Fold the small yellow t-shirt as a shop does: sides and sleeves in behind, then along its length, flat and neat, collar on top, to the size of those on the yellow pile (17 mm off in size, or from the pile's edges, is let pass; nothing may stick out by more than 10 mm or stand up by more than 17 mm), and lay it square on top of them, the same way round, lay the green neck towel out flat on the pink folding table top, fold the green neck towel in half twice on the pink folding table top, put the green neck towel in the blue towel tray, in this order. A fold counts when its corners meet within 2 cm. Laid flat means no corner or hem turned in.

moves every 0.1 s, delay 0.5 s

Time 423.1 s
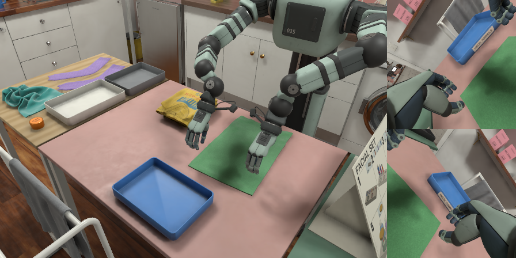C536 R506663449498600497443497418026t513520604i518559605m503559605r490559602e518612543 L548663422498600498561503579026t513480604i518441605m503441605r490441602e622576444

R498506494502500498500 L498507493502498499500i500499500
R497509493503500498500 L497510491503498498500
R497512493503499498500t500499500i500501500m500501500r500501500 L496512490503498498500t500501500
R496513493503499498500 L496513491503498498500
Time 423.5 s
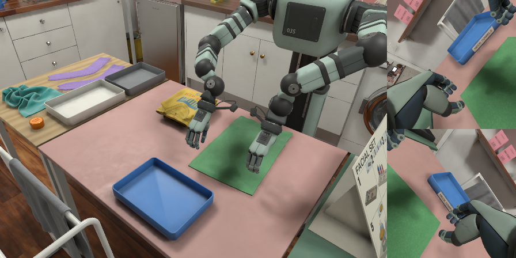C536 R506663450498600497443496418026t513520604i518559605m503559605r490559602e518612543 L548663422498600497561503579026t513480604i518441605m503441605r490441602e622576444

R497514493 L497515492
R498515495501500499500 L497515493501499499500
R498515497 L499516495501499499500
R498515498501500500500 L499515498
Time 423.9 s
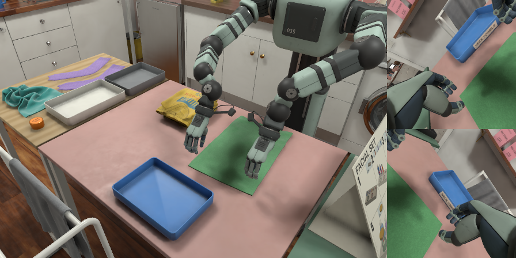C536 R504667447501600501443502418027t513520604i518559605m503559605r490559602e521610537 L547667418501600501558498581027t513480604i518441605m503441605r490441602e619580446

R499515499 L499514499
R500513500 L500513500
R501510501 L501511501
R501505501 L501506501
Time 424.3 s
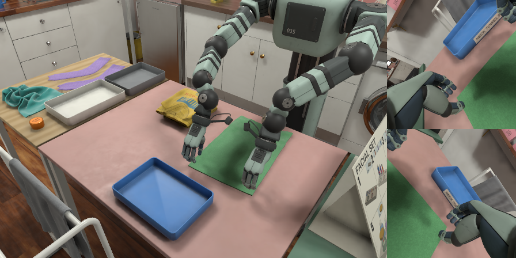C536 R503674444503600504444505418028t512519604i518560605m503560605r490560602e525608532 L545674414503600504557495582028t513481604i518441605m503441605r490441602e614586449

R501501502 L501501501
Rt500501500r500499500
Rt501506500i500498500m500499500r500495500
Rt501511498i500495499m500497499
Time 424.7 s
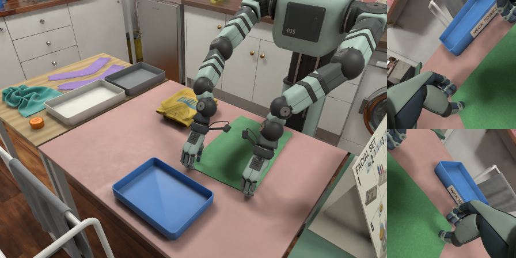C536 R502680443503600505443505418028t512519604i518560605m503560605r490560602e529608528 L545680414503600504557495582028t513481604i518441605m503441605r490441602e612590451

Rt501513497i500493499m500496499r500496500
Rt501509498i500495499r500497500
R502501502t500502500i500498500r500497500 L501500501
Rt500498501i500501500 L501501501t500499500i500501500
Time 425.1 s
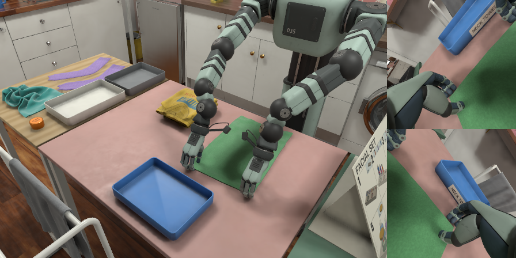C536 R502680443503600504443505418028t512519604i518559605m503560605r490559602e530608527 L545681414503600504557495582028t513481604i518441605m503441605r490441602e612591452

Rt500496502i500502501m500501501r500501500 Lt500495499i500502500m500501500r500504500
R502501503t500492502i500504501m500502501r500504500 L502501502t501490498i500505499m500502499r500505500
Rt500491502i500505501m500503501r500506500 Lt501486497i499507499m500504499
Rt500491502
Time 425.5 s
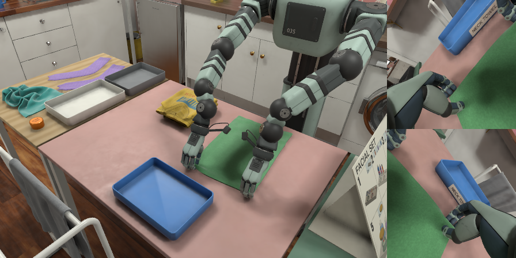C536 R502681443503600505443505418012t513530602i518553604m503556604r490554602e530608527 L545681414503600504557495582028t513481604i518441605m503441605r490441602e612591452

Rt499491501i500504500 Lt501494499i500503500r500502500
Ri500503501 Lt500499500r500502500
Lt500504502i500498501m500500501r499500500
Rt500498500i500500501m500499500r500499500 Lt499507502i500496501m500498501r500497500
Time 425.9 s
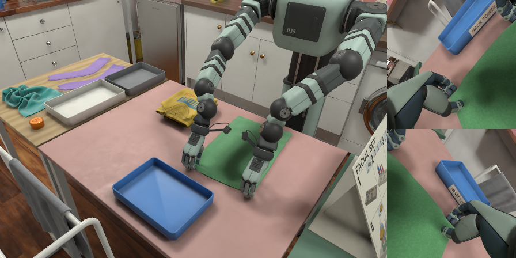C536 R502681443503600504443505418016t513527603i518555605m503557605r490556602e530608527 L545681414503600504557495582020t513476603i518444604m503442604r490444602e612591452

Rt501504500r500496500 L501500501t499510502i500495501m500498501r500495500
R502502504t501510498i500497499m500498499r500495500 Lt499509502m500499501r500497500
R502502504500500500500t501516497i500494498m500497499 L502501502t500508502
R502503504i500493498m500496499r500497500 Lt500503501i500500501m500501500r500501500
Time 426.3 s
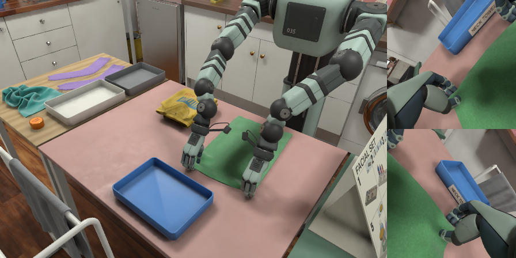C536 R502680443503600504443505418026t512520604i518558605m503559605r490559602e530608527 L545681414503600504557495582010t513469602i518448604m503445604r490447602e612591452

Lt501497500i500502500r500505500
R501501503t501505499i500496500m500497500r500497500 L502501503t501491498i500505499m500502499r500506500
R501501503t501504499m500497500 Lt501486497i500508498m500504499
R501501504t501505499i500496500r500497500 L502501502t501487496i500507498
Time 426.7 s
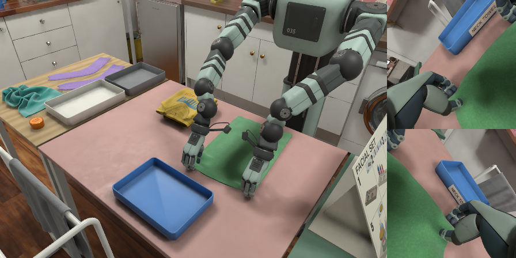C536 R503680443503600504443505418020t513524604i518557605m503557605r490555602e530609528 L545681414503600504557495582019t512476604i517444605m503443605r489443602e612591452

R502501504i500496499m500497500r500497500 L502501502m500503499r500502500
R502501504t501505499i500495499 Lt501494498i500504499m500503499r500502500
R502501504500500500500t501506498m500497499r500497500 L502500502499500501500
Ri499495498
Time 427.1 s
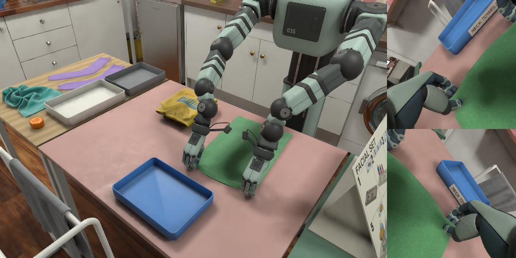C536 R503681443503600504443505418006t513534602i518551604m503553604r490552602e529609529 L545681414503600504557495582015t513473604i517447605m503445605r489447603e612591452

R502501504t501506498i499494498m501497499 L502500502t500495498i500505499r500502500
R502501504 L502500503t500494498m500501500
R502501504500500501500
R502501504 L502500503m500502500
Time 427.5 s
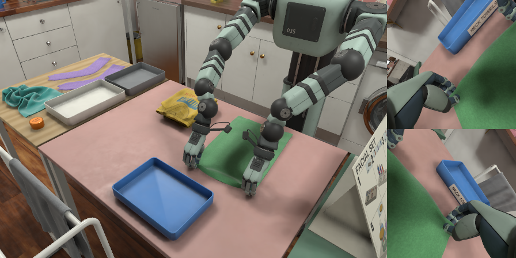C536 R503681444503600504443504418004t513535602i518551605m503551604r490549602e528610530 L546681415502600503557496582003t513465602i518450604m503449604r489450602e613591451

R502501504t501506498 L502500503r500501500
R502501504 L502500502i499506498
L502500502
Lt501494498
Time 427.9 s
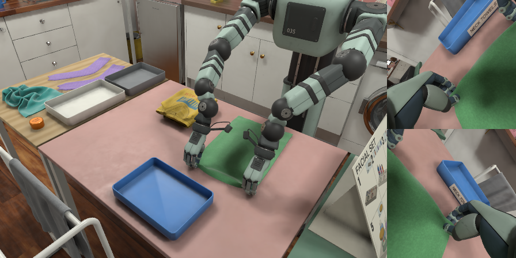C536 R503681444502600503443504418003t513535602i517551604m504551604r490547602e527610531 L546681415502600503557496582003t513465602i518450605m503449604r489452602e614590451

Rr500499500
hold
R501500503499500500500 L501499501499500500500m500502500
R502496503e499505505 L501494502r500501500
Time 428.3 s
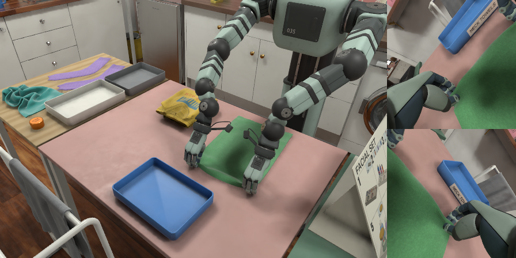C536 R504681445502600503443504418003t513535602i517551604m504551604r490547602e527611532 L546681416502600503557496582002t513465602i517450605m503450604r489453602e614590450

R503490504499501501500e497504506 L502489503499500501500
R504485505m500497499 L502485504499500502500t501493498
R505483506498500501500 L503483505498500501500
R506482508498500501500 L505482507498500501500i500507498
R507482510498500502500 L507482510498500502500m501502499r500501500e510490493
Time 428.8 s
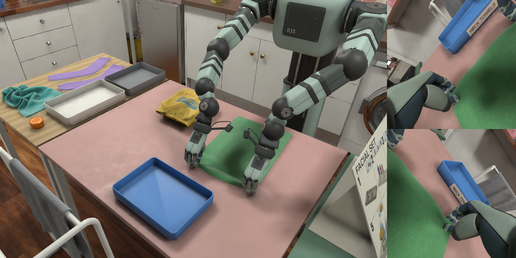C536 R504680445502600502443503418003t513535602i517551604m504551604r490547602e526612534 L546680416502600503557497582002t513465602i517450605m503450604r489453602e614589450

R508482511498500502500 L508481511498500502500e513491492
R509482512498500501500 L509481511498500501500e510490494
R509482512498500501500 L509482512498500501500m500503499
R508482513498500502500 L509482513498500502500
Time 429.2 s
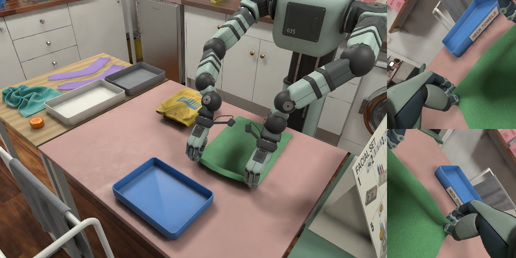C536 R506674447500600500443500418003t513535602i517550604m504551604r490547602e522613539 L548674418500600500557500582001t513464602i517450605m503450605r489454602e617584447

R509481514 L510482513498500501500
R510483514498500501500 L510482513498500501500t501493497
R510484513498500501500e494497508 L510483513498500501500
R510485513498500501500e494496506 L510485514498501501500
